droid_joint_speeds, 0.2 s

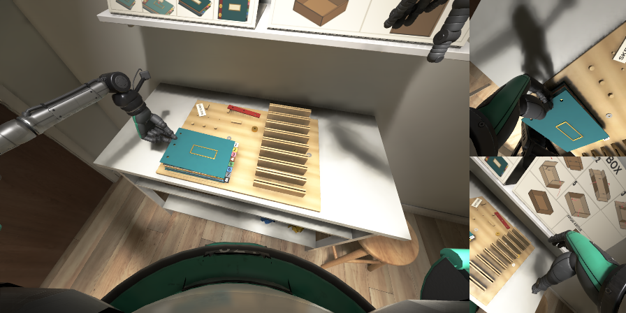R joints 109 76 -67 123 -94 94 -134, 413 -268 413, 0 0 -100, 100 0 0, 96, tips 15 -12 123, 21 106 124, 4 106 125, -13 107 122, -28 104 102. L joints 60 54 -65 83 90 -83 99, 483 228 67, -23 -79 -57, -11 -56 82, 0, tips 15 -43 123, 24 -53 126, 7 -54 126, -10 -43 56, -22 -42 51. Torso joints 302. Base. Head 1 52. Camera 103 2 526, 55 1 -83, 2 -100 0

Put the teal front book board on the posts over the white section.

[0.00, 0.00, 0.00, 0.00, 0.00, 0.00, 0.00, 0.00, 0.000, 0.000, 0.000, 0.000, 0.000, 0.000, 0.000, 0.000, 0.000, 0.000, 0.000, 0.000, 0.000, 0.000, 0.000, -0.02, -0.02, -0.01, -0.03, -0.02, 0.03, -0.01, 1.00, 0.000, 0.000, 0.000, 0.000, 0.000, 0.000, 0.000, 0.000, 0.000, 0.000, 0.000, 0.000, 0.000, 0.000, 0.000, 0.000, 0.000, 0.000, 0.00, 0.00, 0.00]
